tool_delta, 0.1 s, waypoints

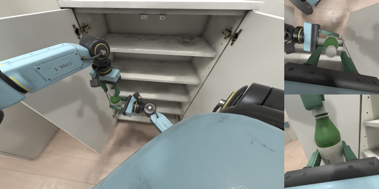R -160 428 340, -97 -1 26, 26 -6 96, 53. L -149 330 331, 1 100 6, -96 -1 27, 56. Camera 1145, 0 73 68, 100 0 0

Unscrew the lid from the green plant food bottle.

R500499500500500500490 L500500504
